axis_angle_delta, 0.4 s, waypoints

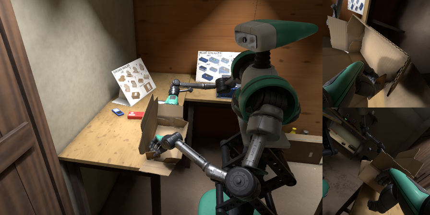R 424 -127 917, -1 37 -93, -1 93 37, 56, tips 15 11 124, 21 83 125, 4 81 125, -12 84 122, -27 85 109. L 476 123 847, 58 2 -81, -4 100 0, 0, tips 16 -37 124, 20 -53 125, 5 -50 124, -13 -47 120, -27 -49 109. Base. Camera 263 979 1572, 18 -87 -46, -98 -20 -1

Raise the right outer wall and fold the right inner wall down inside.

right position: 0.0 2.8 -3.1; rotation: -0.59 -0.80 -0.12 0.4; gripper: 5.8; thumb: 0.0 0.0 0.0; index: 0.0 0.0 0.0; middle: -0.1 0.6 0.0; ring: 0.0 0.0 0.0; little: 0.0 0.0 0.0
left position: -0.1 -0.2 -0.8; rotation: 0.11 0.95 -0.31 0.9; thumb: 0.1 -2.1 -0.8; index: 0.0 1.1 -0.4; middle: -0.1 0.1 -0.1; ring: 0.1 0.0 0.0; little: -0.1 -0.1 0.0
base: 0.0 0.0 -0.1
